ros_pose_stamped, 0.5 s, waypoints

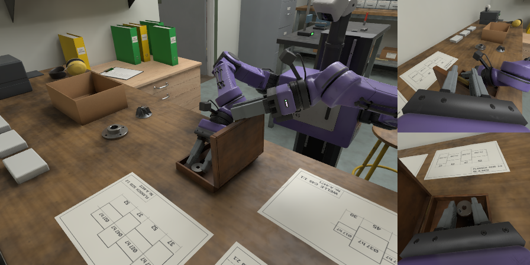R 751 -77 26, 81 10 -57, 12 -99 0, 37. L 689 -3 186, 50 -79 -35, -87 -45 -21, 30. Camera 1142 289 461, -62 -58 -53, -67 74 -2
right_pose: {position: {x: 0.7513, y: -0.0768, z: 0.0261}, orientation: {x: -0.885, y: -0.052, z: -0.461, w: 0.028}}
right_gripper: {position: 0.0367}
left_pose: {position: {x: 0.6888, y: -0.0026, z: 0.1864}, orientation: {x: 0.669, y: -0.478, z: 0.526, w: 0.217}}
left_gripper: {position: 0.0300}

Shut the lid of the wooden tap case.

right_pose: {position: {x: 0.7371, y: -0.0788, z: 0.0457}, orientation: {x: -0.885, y: -0.051, z: -0.461, w: 0.028}}
right_gripper: {position: 0.0517}
left_pose: {position: {x: 0.6889, y: -0.0033, z: 0.1852}, orientation: {x: 0.669, y: -0.483, z: 0.521, w: 0.218}}
left_gripper: {position: 0.0276}
